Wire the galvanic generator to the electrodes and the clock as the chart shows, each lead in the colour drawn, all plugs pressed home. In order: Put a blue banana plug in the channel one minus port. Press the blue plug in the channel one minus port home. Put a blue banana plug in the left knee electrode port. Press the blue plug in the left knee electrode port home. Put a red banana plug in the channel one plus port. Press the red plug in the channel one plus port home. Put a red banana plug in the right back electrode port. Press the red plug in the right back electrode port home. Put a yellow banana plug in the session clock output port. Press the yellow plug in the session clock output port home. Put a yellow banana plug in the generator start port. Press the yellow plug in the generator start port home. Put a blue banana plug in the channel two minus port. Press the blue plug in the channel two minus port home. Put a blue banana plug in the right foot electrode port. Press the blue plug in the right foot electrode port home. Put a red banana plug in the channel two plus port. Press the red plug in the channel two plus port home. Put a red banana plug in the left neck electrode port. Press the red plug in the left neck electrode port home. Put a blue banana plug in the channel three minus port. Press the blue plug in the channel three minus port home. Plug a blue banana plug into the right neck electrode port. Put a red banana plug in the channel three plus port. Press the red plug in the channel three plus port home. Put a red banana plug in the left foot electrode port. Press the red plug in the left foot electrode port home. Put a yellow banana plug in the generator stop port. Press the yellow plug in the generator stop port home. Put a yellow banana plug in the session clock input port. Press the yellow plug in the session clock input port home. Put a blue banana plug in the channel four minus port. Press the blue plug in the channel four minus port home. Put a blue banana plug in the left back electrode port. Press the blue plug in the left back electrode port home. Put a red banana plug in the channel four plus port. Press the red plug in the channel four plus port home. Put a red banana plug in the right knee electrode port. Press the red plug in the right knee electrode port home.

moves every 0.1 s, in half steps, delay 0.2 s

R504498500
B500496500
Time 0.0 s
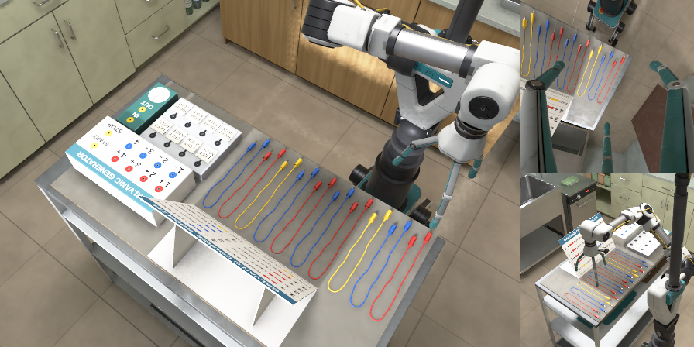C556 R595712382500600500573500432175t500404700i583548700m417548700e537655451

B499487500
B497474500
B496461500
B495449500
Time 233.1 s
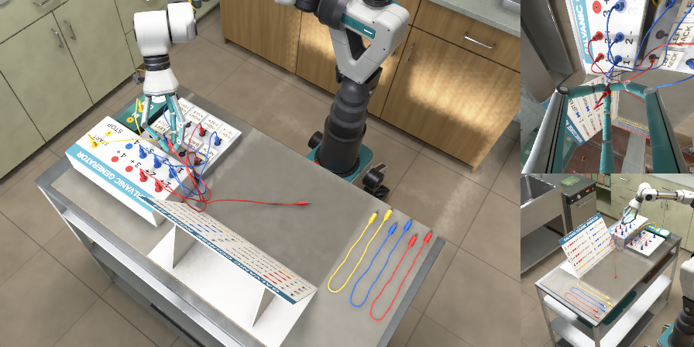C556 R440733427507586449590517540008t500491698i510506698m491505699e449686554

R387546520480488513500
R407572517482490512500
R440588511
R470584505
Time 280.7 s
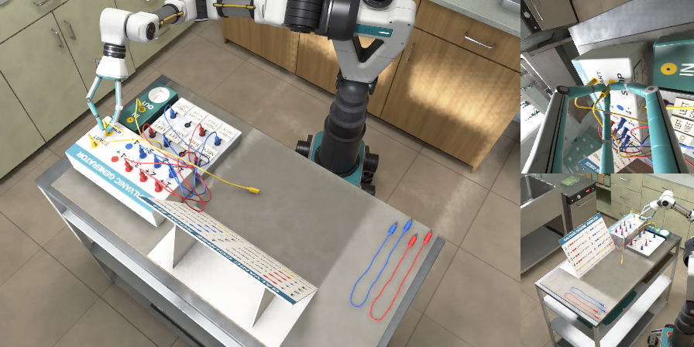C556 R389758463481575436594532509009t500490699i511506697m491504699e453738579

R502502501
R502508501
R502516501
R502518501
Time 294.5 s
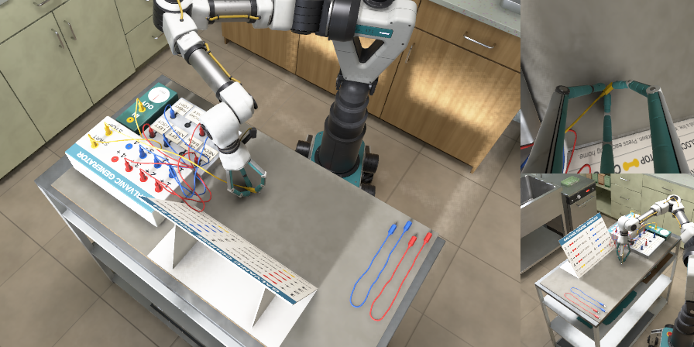C556 R493783425526597495531487406016t500489699i515509699m488507699e443695513

R503412503489478506500t500507497i493496497m509494497e501476520
R503392503486468507500t500508497i492496497m510493496e503468519
R503378503484462509500t500509496i491495496m511492495
R497370507481458510500t500510497i489494496m513491495
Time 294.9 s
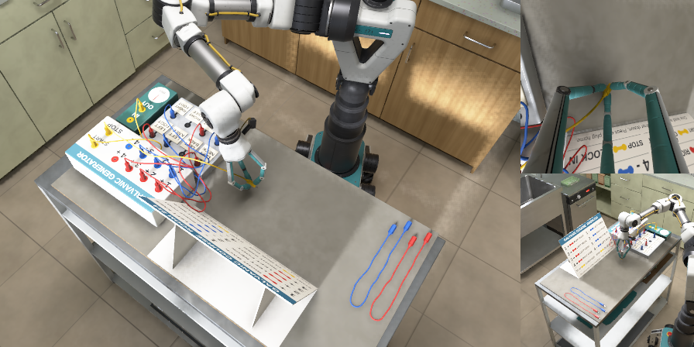C556 R493769425524597493542483411009t500491698i511507698m491506698e443691516

R488374515481458510500t500511496i488493495m514490494
R466384527483458510500t500512496i487492495m515489493
R443400540485458511500t500513495i486492494m516488492e491504555
R420428554484458513500t500514495i484491494m517487492e486524574
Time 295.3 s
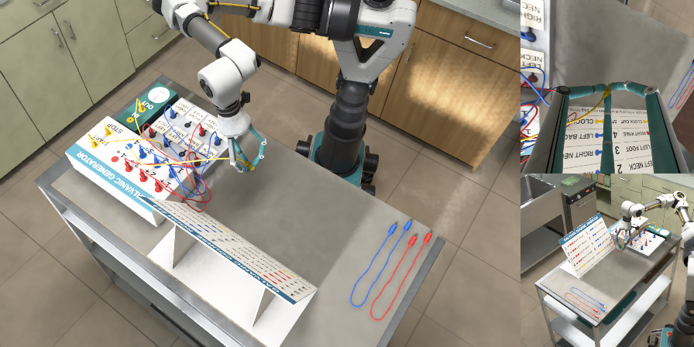C556 R491747426521597487564477427009t500492698i511506698m491506698e443688521

R406454564484458513500t500515494i483490493m518487491
R399476570484458513500i484491493
R395486570486458514500
R395490570485460516500
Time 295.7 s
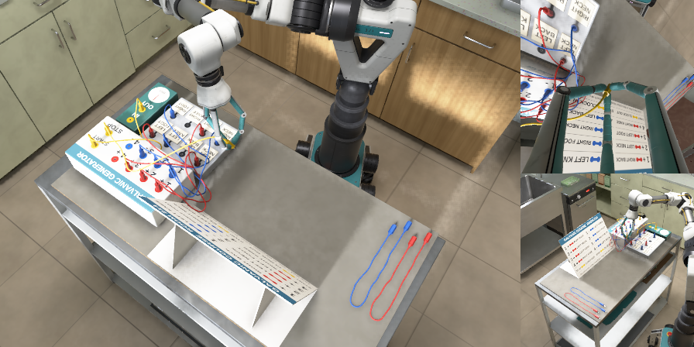C556 R477738435518597482580475445008t500492698i510506698m491506698e441691531

R395490570485460516500t500517493i481489491m521485489
R395492570484460517500t500519492i478487490m524483488
R395492570486458518500t500517494i481489492m521485490
R395492570486458518500t500514495i485491494m518486492
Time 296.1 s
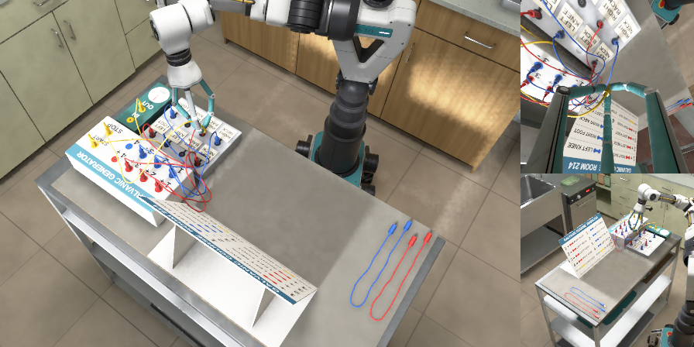C556 R458736446515596477592478469008t500492698i510506698m491506698e440703545

R397492571488458519500t500515494i483490492m519485490
R395492570488460519500t500514494i485491493m518486491e511552543
R394492572487460521500t500516494i483490493m519486491e511550537
R395492570487460521500m520486490e510542534
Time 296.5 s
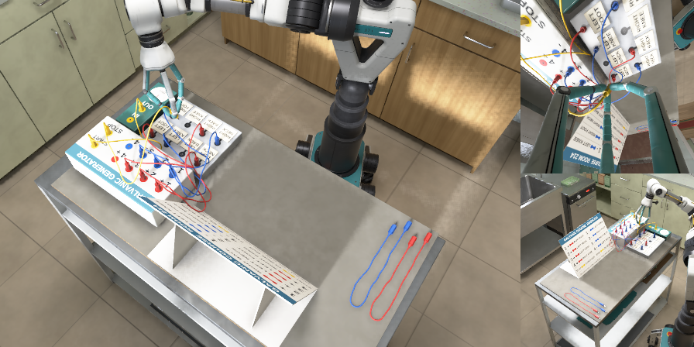C556 R439735458512595472599486495008t500492698i510506698m491505698e441713555

R397492571487460521500
R397500571489460522500t500518493i480488491m522484489
R397512569489460522500t500516494i483489492m520485490
R407536562489460523500m519485490
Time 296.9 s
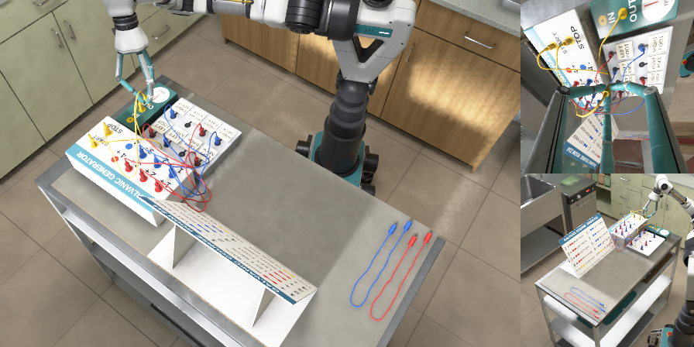C556 R419734470508594467598498520008t500492698i510506698m491505698e442720562

R420562554489460523500i483490493
R445590541490464524500
R468606526492468520500t499514494i485491493m518486491
R489606513495480513500
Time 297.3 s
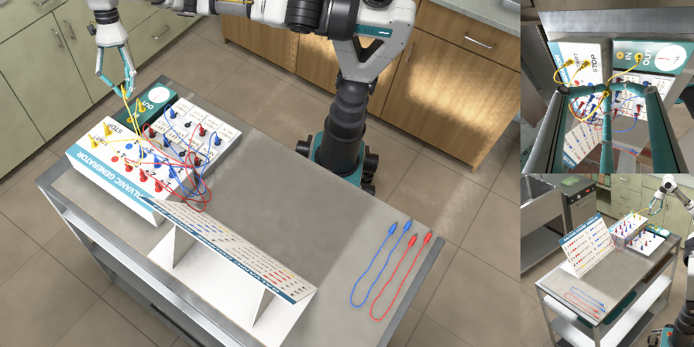C556 R402744481505592461588514545008t500492698i510506698m491505698e446728570

R498590506497490507500t499514495
R501558503
R504526501
hold
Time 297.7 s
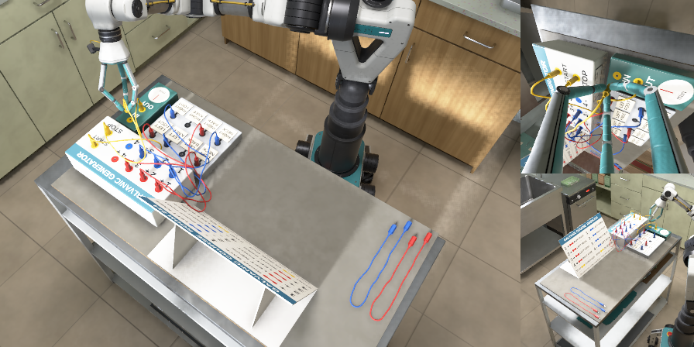C556 R399761482503591460583520552008t500492698i510506698m491505698e450734577

hold
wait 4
R503506503508510497500
R502514505514518493500t499515495i486491494m518486491
R503518503513518494500
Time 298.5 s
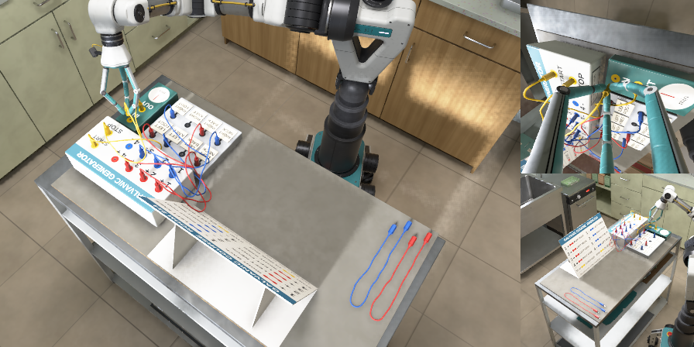C556 R399762482502591459583521552008t500491698i510506698m490505698e451734577

R502516501
R504510501t500516494i483490493m520489492
R503508503
R504510501
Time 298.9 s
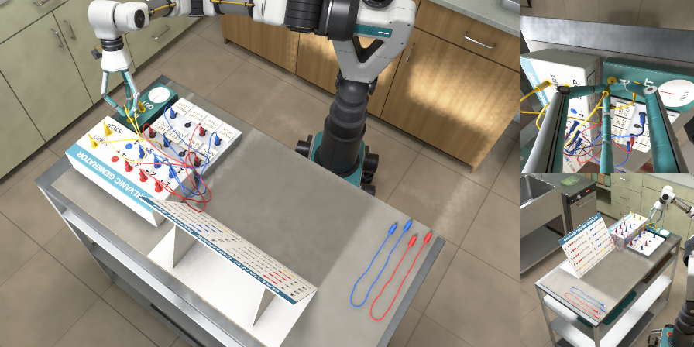C556 R399765483502594465588515546008t500491698i510506698m490505698e450732576

R504514501
R504514501t500518493i480488491m523487490
R503514503501500498500t500521491i477487489m526485487
Rt500523490i474485487m528483485
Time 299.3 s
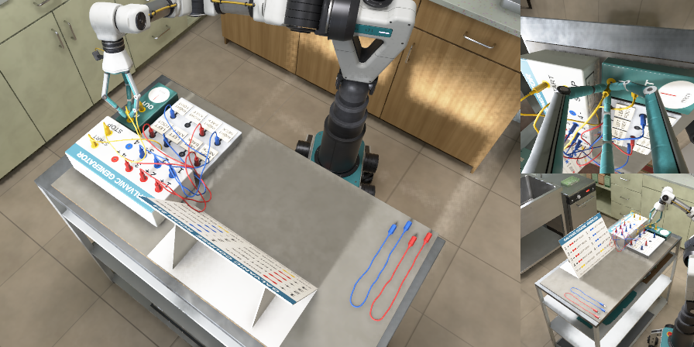C556 R399766483501594465588516545008t500492698i510506698m491505698e450732577

hold
Rm528483486
R504502501
R504510501
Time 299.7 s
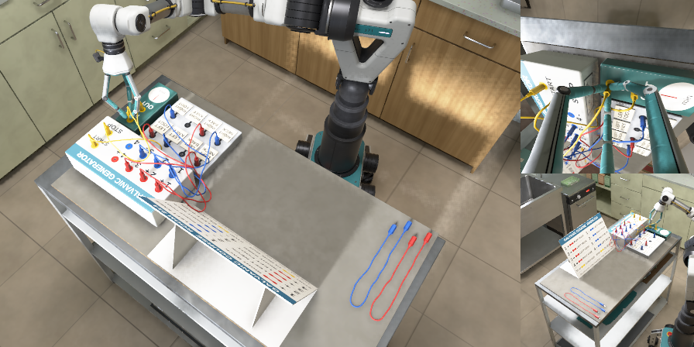C556 R399768483502594465588515545007t500493698i510506698m491506698e450733577

R504516501e501508498
R504518501
R504518501t500522491m527483486
R503508503t500515494i482489492m520488491
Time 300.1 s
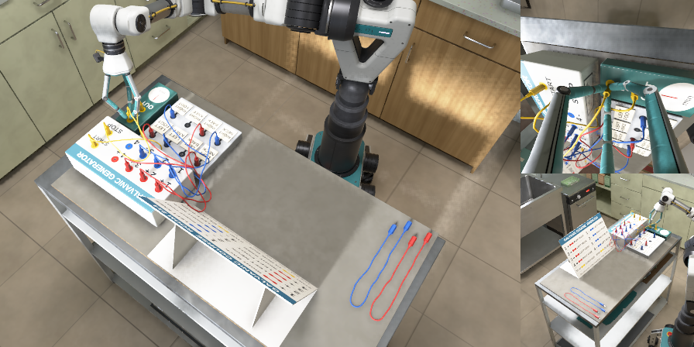C556 R399768483502594465588515545007t500493698i509505697m491506698e450733577

R503498503t500501499i495497499m506496498
R502496501t500492501i505503502m495503501
R502494501502500501500t500491501i506504502m494504501
R503488499508496501500t500492502i506504502m494504501
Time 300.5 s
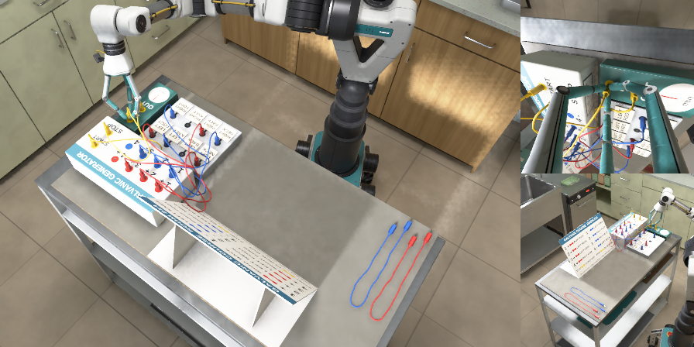C556 R399769483502594465588515545008t500491698i510505697m491505698e450733577

R505476498516494502500t500497501i503502501m497502501
R507466494522492504500
R507464494524492505500t500501500i499500500
R505472493524490505500
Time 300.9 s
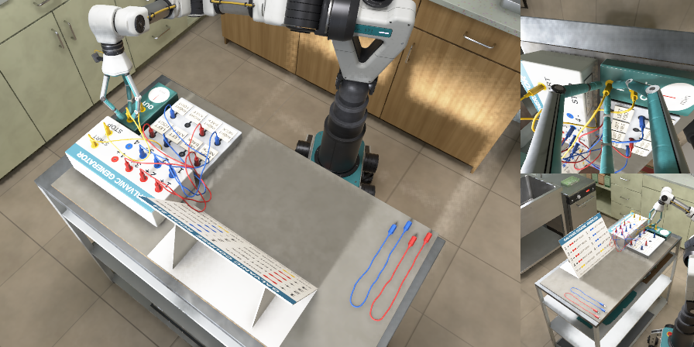C556 R399767483502595469587513547024t500481700i516509700m485509699e449731575

R504482495523492503500
R503492497516494502500
hold
hold
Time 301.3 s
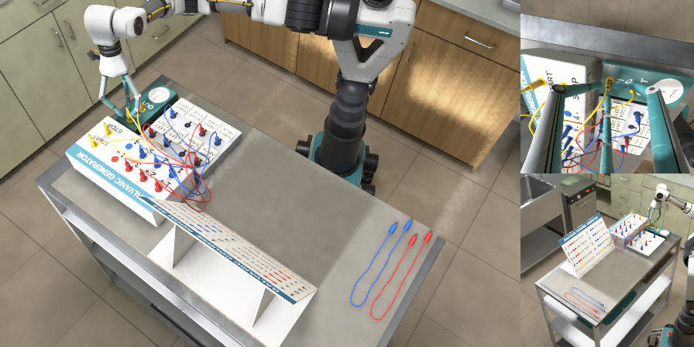C556 R400763483501599483584508553023t500482700i515509700m484509700e445724568

hold
hold
hold
hold
hold
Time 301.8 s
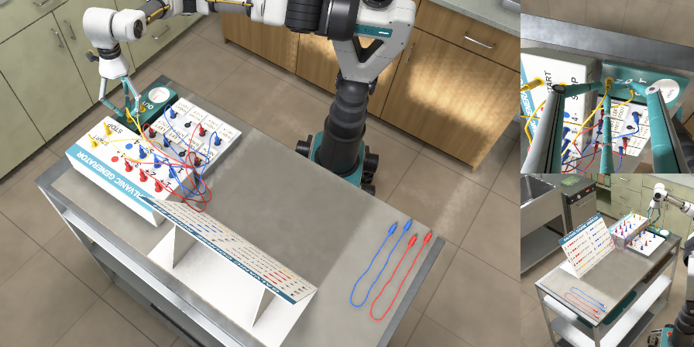C556 R400763483501599487583507555023t500482700i515509700m484509700e444723567

Rt500505500i496497500m505497500
R503498503t500505498i495497498m506496498
Rt500502500i499499500m502499500
Rt500504500i496498500m504498500
Rt500503501i498499501
Rt500505500i496498500m504498500
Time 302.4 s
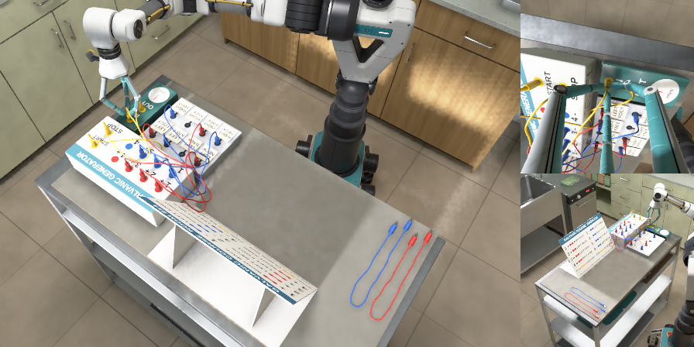C556 R400763483501599487584507555014t500487699i511507699m489507699e444723567

Rt500505500i496498500m504497500
Rt500505500i496498500m504497500
Rt500499500i500499500m500499500
Rt500506498i494496498m506496498
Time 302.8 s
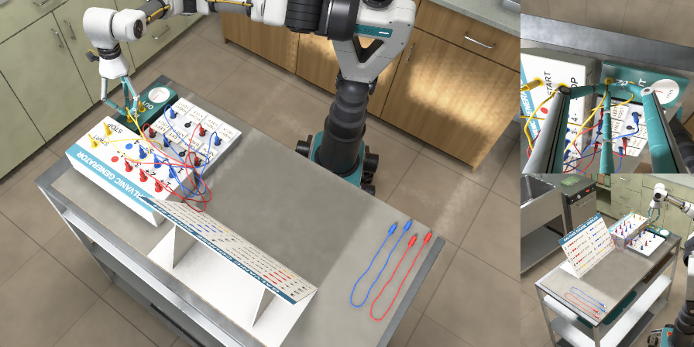C556 R400763483501599487583507555004t500492700i508505700m493504700e444723567

Rt500509497i490494496m511494496
hold
R501508503
R502520501t500508497
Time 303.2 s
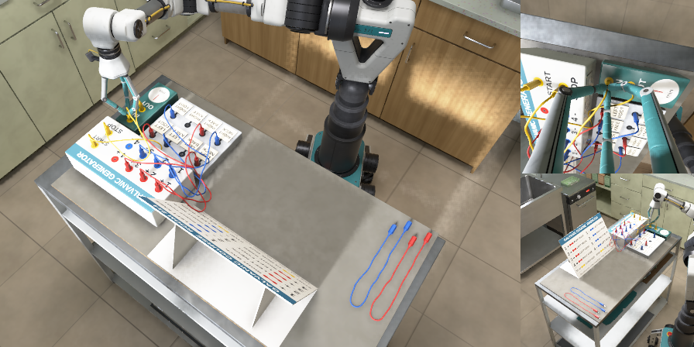C556 R400763483501599487583507555002t500493700i507504700m494504700e444723567

R503532503
R504542501
R501538503
hold
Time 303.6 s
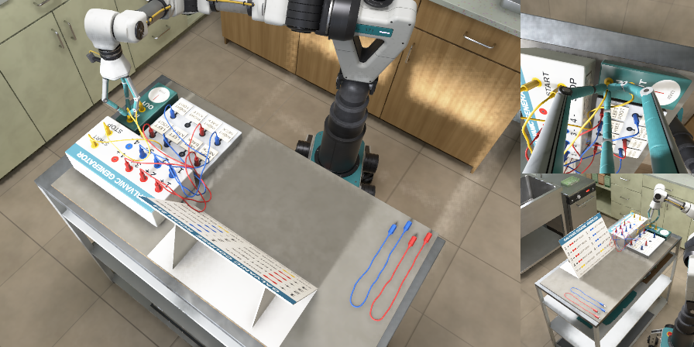C556 R400765483500599486583507555002t500492700i507503698m494504700e445723568

hold
R500520500m509496496
R500508500t500505498i495498500m505498498
R500502500t500497499i503503501m497503499e500506496
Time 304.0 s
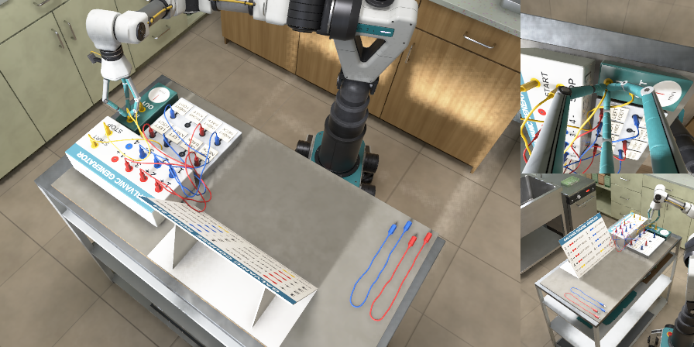C556 R400765483500599486583508555002t500491700i507503697m494503699e445723568

R502498501t500492500i508505502m492505501
R502496501t500491501i509506502m491505501
R504488501i508505502
R506466500t500498500i503502500m498501500
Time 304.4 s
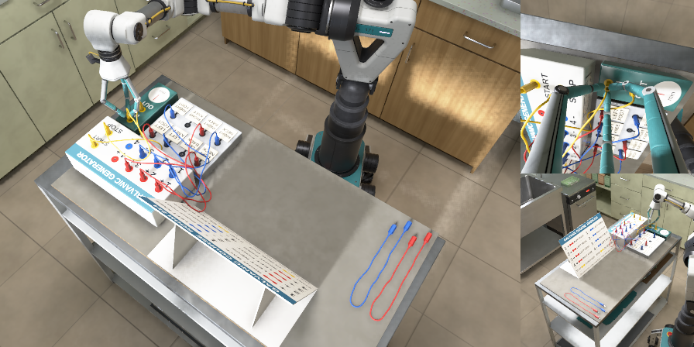C556 R399765483501599487583507555018t500484699i513507699m487507699e445724567

R506442500
R508414501496500500500i499499500
R513394501492502499500
R532386491488506497500
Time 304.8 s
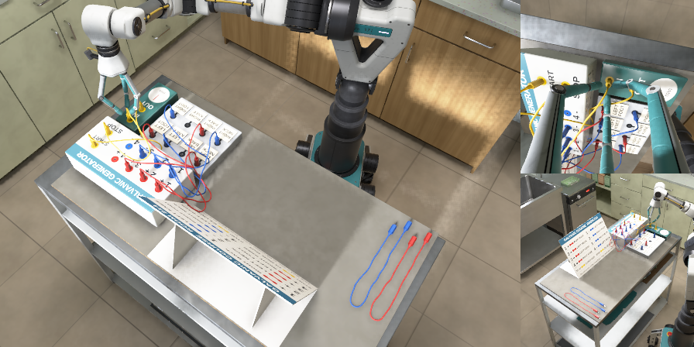C556 R400759483501599487583507555023t500482700i516509699m485509699e444723566

R556390479489510496500
R584416462489512496500e495490481
R605444453491512494500
R618470446496510494500
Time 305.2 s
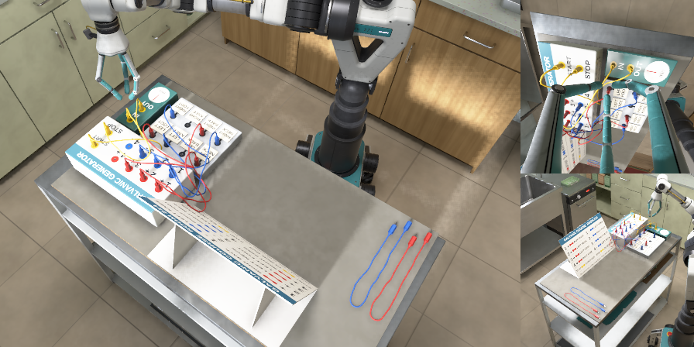C556 R405741480501598480586509551022t500482700i515508700m485509699e443719563

R624486444500510494500
R624494442507510494500
R625498440511510494500
R624498437513510494500
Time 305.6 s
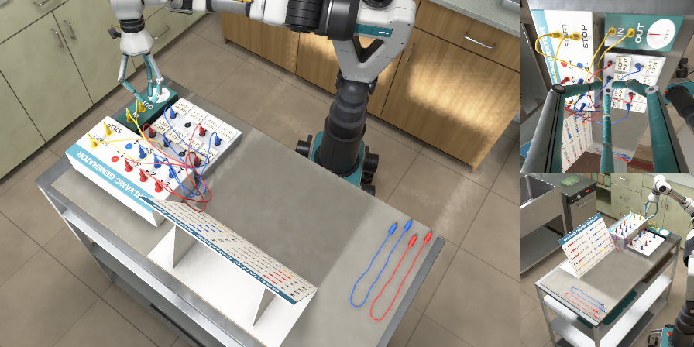C556 R425736470502597478589508544022t500482700i515508700m485509699e442717561

R626498438516510493500
R625496440516510493500
R625496440516510493500
R623496439515510495500e501436416
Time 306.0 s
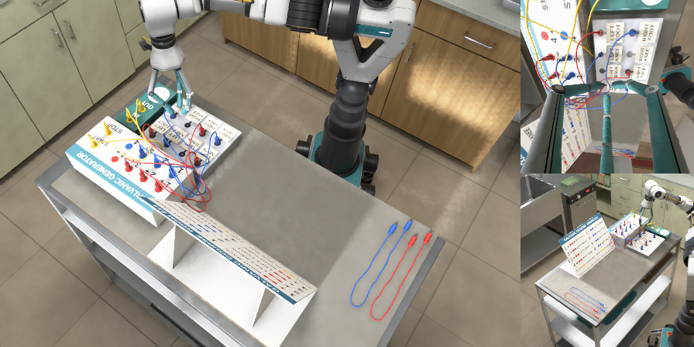C556 R447736460504599486592502539022t500482700i515508700m485509699e440709552

R625498440517512496500e506430414
R625496440516512498500
R625498440514512497500
R625498440512510496500
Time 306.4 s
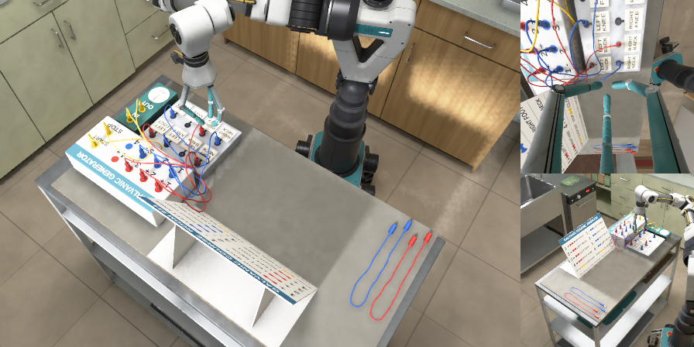C556 R468736450506600496594496533022t500482700i515508700m485509699e440698537

R625498440509510495500e529448406
R624498442506510496500e536446409
R624498442506512496500e543446409
R624500442505512498500
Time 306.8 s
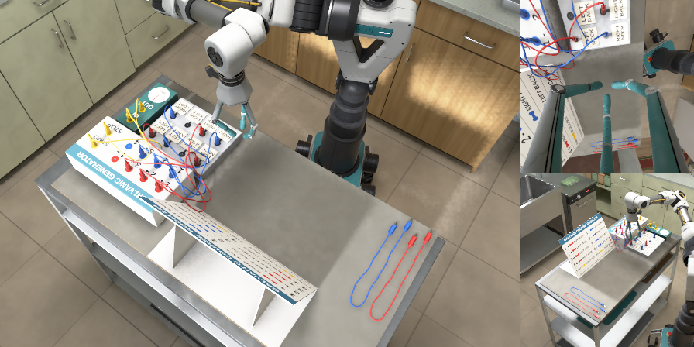C556 R490736439507600503596492526022t500482700i515508700m485509699e444686518

R624504442505512498500
R624510442505512498500e555470406
R622516441506512496500e561474406
R620524442506510496500e565482407
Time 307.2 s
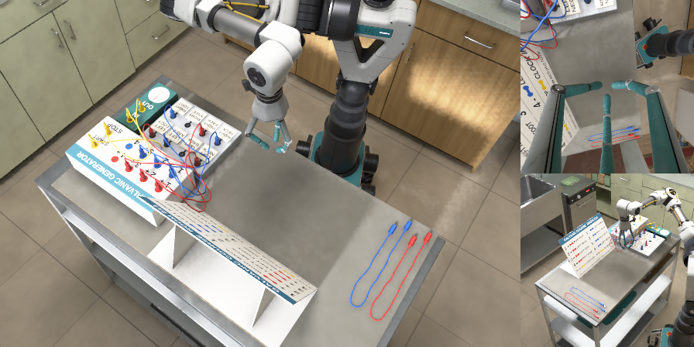C556 R514737427508599507598491518022t500482700i515508700m485509699e456675496

R619530444505510498500e568488411
R619536444505510498500e572496410
R619536444505512498500e576502412
R619540444505512498500e582508412
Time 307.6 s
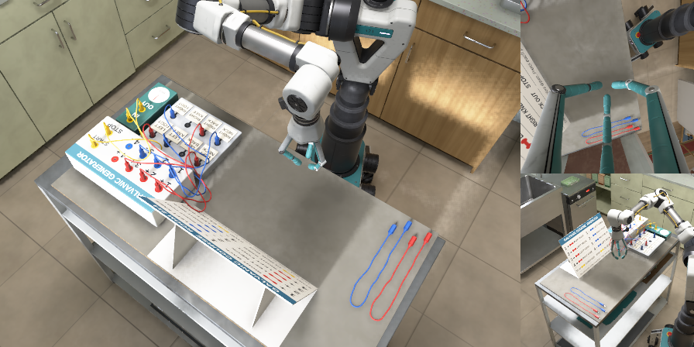C556 R535742417510599511599489511022t500482700i515508700m485509699e469671479

R617540443505512498500e585514417
R617542445505512498500e590518420
R617542445505512498500e595522424
R618542446505512498500e600526428
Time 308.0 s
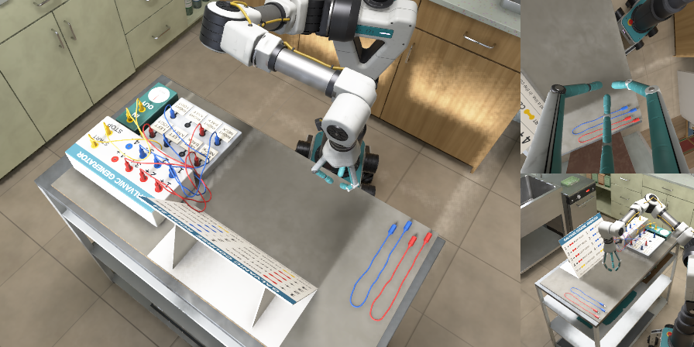C556 R553748408512598514599488504022t500482700i515508700m485509699e480672467

R618542446504512500500e605532432
R617546445504510500500e609540436
R611554447504510500500e608546444
R598570453505510498500
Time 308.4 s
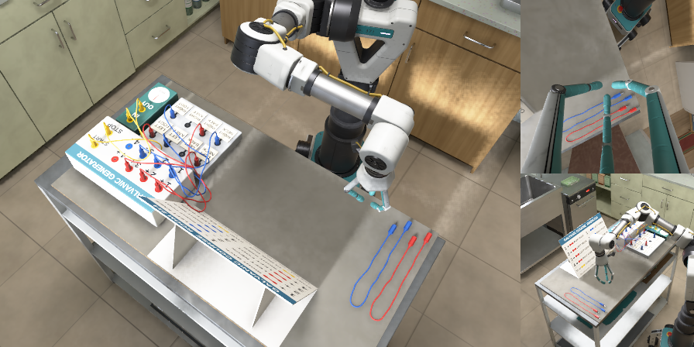C556 R576757397513598518599487496022t500482700i515508700m485509699e503677451

R582582462504512500500
R555588475504510500500
R533582487e537554478
R512556496501504498500e515530489
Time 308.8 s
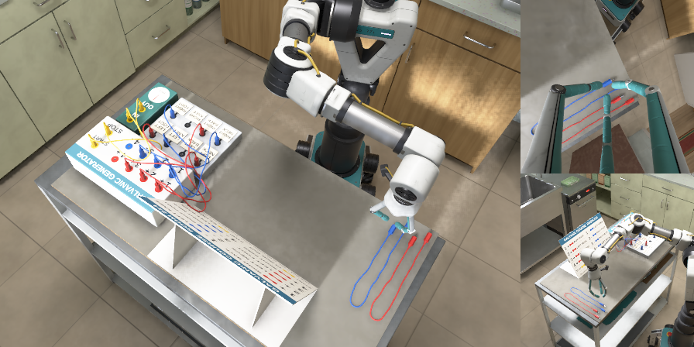C556 R591771390514597521599488489022t500482700i515508700m485509699e519688443

R504526501e504514495
hold
hold
hold
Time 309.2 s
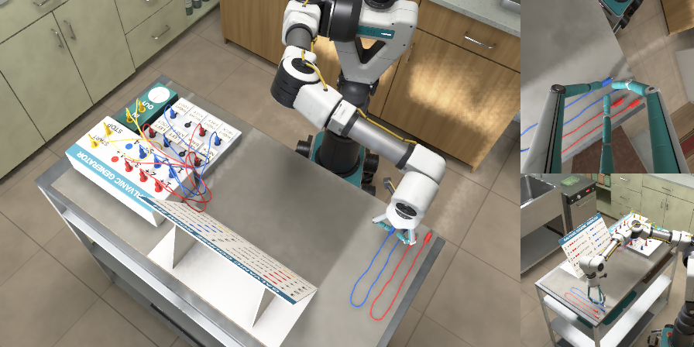C556 R592778389515596521598487487022t500482700i515508700m485509699e521691442

R504498501
hold
hold
R503500503
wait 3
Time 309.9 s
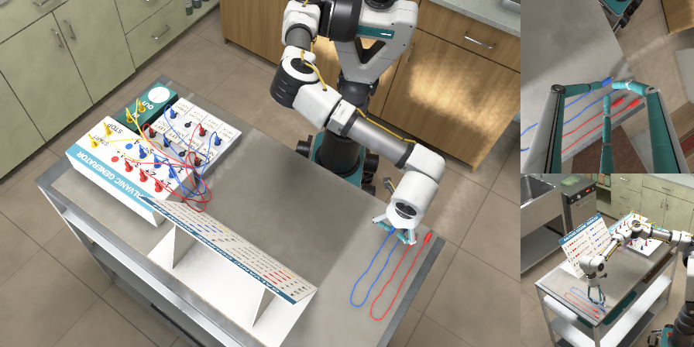C556 R592778389516597521598487487022t500482700i515508700m485509699e521691442

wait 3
R497510507
R493520512
R493526512
R498520510500502500500
R505514509
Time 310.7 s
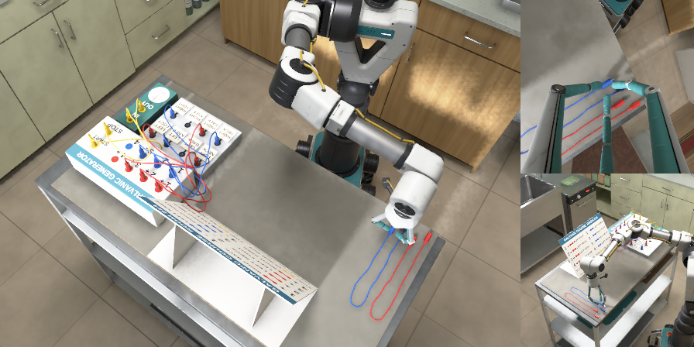C556 R592780390516597521598487487022t500482700i515508700m485509699e520692442

R509506510
Ri501501500
hold
hold
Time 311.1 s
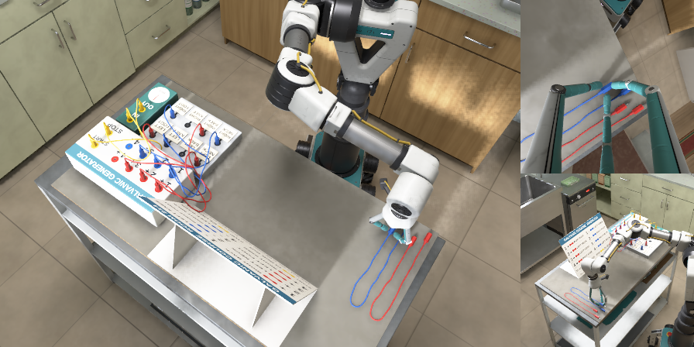C556 R592782392516597521598487486021t500482700i514508699m485509699e518693442

Rt500503500m502499500
Rt500505500m504498500
Rt500505500m504498500
Rt500505500m504498500
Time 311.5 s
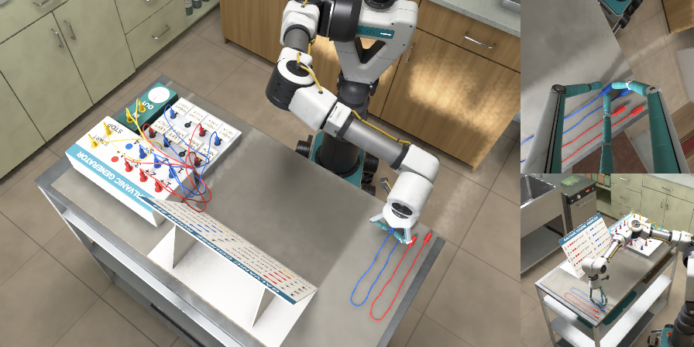C556 R592783392516596521598487486020t500484700i515508699m486508699e518693442

Rt500505500m505497500
Rt500503499i497499500m504498499
Rm503498498
R503502503
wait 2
R501482503t500504499i495497499m506496498
